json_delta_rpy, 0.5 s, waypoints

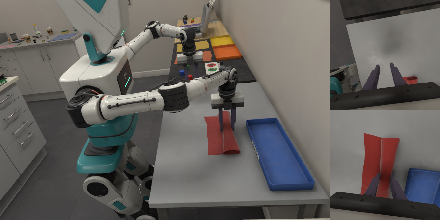R 553 -27 31, 0 0 -100, 100 -4 0, 37. L 419 247 133, 0 0 -100, 100 -3 0, 38. Base. Camera 423 -885 672, -13 85 -51, 99 6 -15

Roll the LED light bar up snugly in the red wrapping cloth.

{"right": {"position": {"x": 0.7, "y": -0.5, "z": 6.8}, "rotation": {"roll": -0.7, "pitch": -10.1, "yaw": 0.0}, "grip": 0.19}, "left": {"position": {"x": 0.0, "y": 0.1, "z": -0.3}}, "base": {"forward": -0.1, "left": 0.0, "turn_left": 0.0}}
